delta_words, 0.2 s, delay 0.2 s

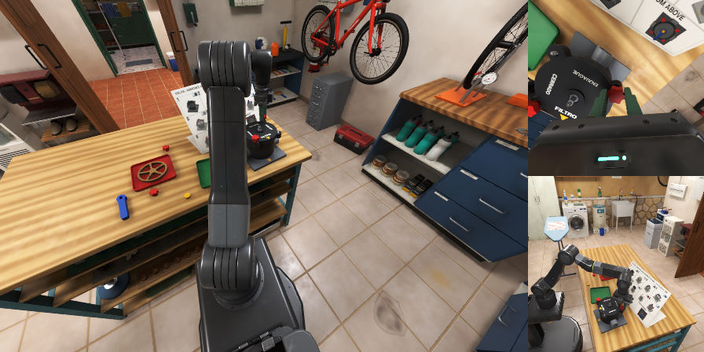R -5 428 765, 0 100 0, 27 0 96, 30. Base. Camera 586, 0 74 67, 100 0 0

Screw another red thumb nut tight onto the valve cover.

R right 0 cw 20 close 30 B500500500
